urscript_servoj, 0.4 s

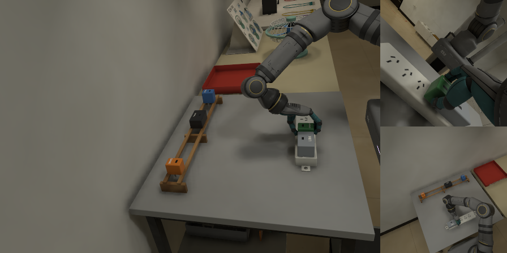R joints 39 64 57 94 -33 100 -145, 352 10 845, -21 -2 -98, -98 1 21, 41, tips 13 12 104, 17 66 105, 3 66 105. Torso joints 531. Base. Camera 370 843 1399, 34 -79 -51, -94 -28 -18
servoj([0.6738, 1.1096, 1.0009, 1.6493, -0.5700, 1.7372, -2.5356])
rq_move(125)
set_thumb([0.013, 0.012, 0.104])
set_index([0.017, 0.066, 0.105])
set_middle([0.003, 0.066, 0.105])
set_torso([0.531])
set_base([0.000, 0.000, 0.0000])

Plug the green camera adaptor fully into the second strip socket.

servoj([0.6608, 1.1412, 0.9761, 1.6412, -0.5882, 1.7133, -2.5377])
rq_move(173)
set_thumb([0.016, 0.045, 0.094])
set_index([0.017, 0.045, 0.100])
set_middle([0.004, 0.054, 0.102])
